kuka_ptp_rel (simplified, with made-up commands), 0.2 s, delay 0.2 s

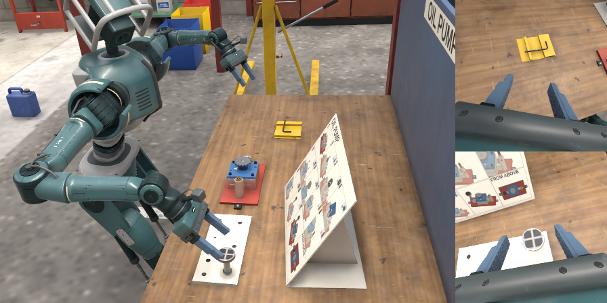R joints 123 103 -126 105 -103 45 7, 458 -533 977, 70 -1 -72, -1 -100 1, 79. L joints 121 100 -114 129 -93 59 5, 410 349 1034, 58 -27 -77, -43 -90 0, 61. Torso joints 398. Base. Camera 679 -1374 1743, -18 84 -51, 98 17 -8

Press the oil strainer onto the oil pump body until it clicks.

R: PTP_REL {A1 -6.74, A2 -1.84, A3 2.53, A4 -0.82, A5 -0.03, A6 -4.73, A7 1.53}
R: GRIP(70.1)
L: PTP_REL {A1 0.05, A2 0.05, A3 0.08, A4 0.00, A5 0.09, A6 0.10, A7 -0.05}
